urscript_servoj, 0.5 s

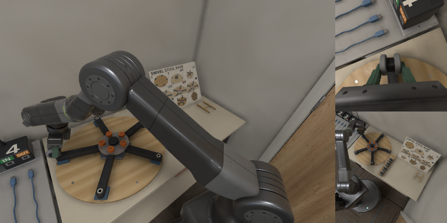R joints -47 66 48 14 53 -46, 576 518 73, 2 31 -95, 100 -8 0, 44. Torso joints 462. Base. Camera 14 311 641, 69 -39 -61, -43 -90 9
servoj([-0.8128, 1.1485, 0.8371, 0.2502, 0.9197, -0.8112])
rq_move(154)
set_torso([0.462])
set_base([0.000, 0.000, 0.0000])

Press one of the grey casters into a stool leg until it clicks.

servoj([-0.8161, 1.1965, 0.8148, 0.2546, 0.8949, -0.8157])
rq_move(197)
